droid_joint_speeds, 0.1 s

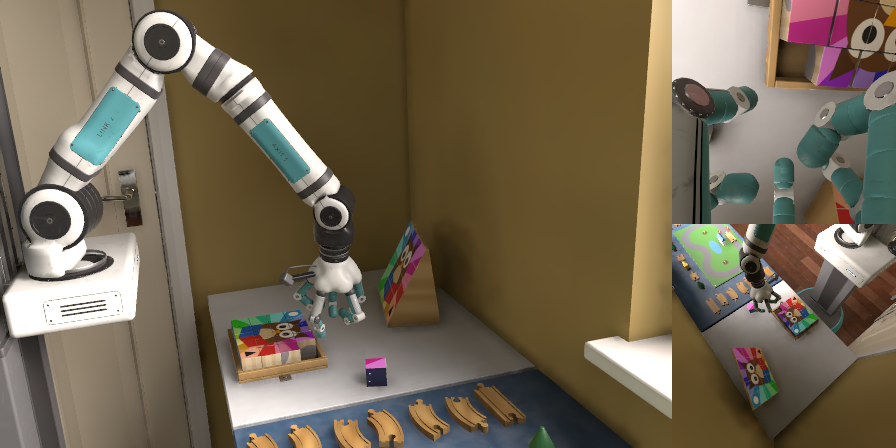R joints 11 32 113 19 40 -68, 536 -37 102, -1 21 -98, 74 66 14, 50, tips 0 -46 147, 26 -8 108, 16 21 147, -15 21 146, -25 -8 108. Torso joints 632. Base. Camera 258 -1185 631, 24 93 -27, 96 -26 -6

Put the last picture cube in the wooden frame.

[0.03, 0.14, -0.22, -0.43, -0.07, 1.65, 0.68, 0.000, 0.000, 0.000, 0.000, 0.000, 0.000, 0.000, 0.000, 0.000, 0.000, 0.000, 0.000, 0.000, 0.000, 0.000, 0.000, 0.000, 0.000, 0.00]
